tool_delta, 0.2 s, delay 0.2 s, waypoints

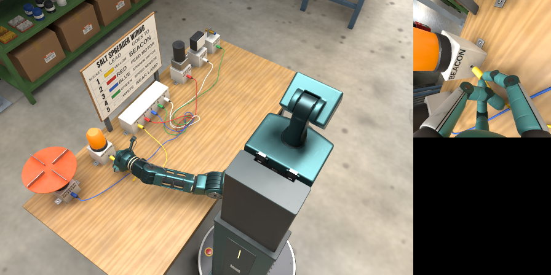R -392 1277 756, -57 70 43, 56 72 -42, 17, tips 0 29 107, 9 5 151, -10 6 151. Base. Camera 1320, 0 83 56, 100 0 0

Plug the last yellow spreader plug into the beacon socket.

R499491507498501501485t500500499i490495494m509496495 B499500499
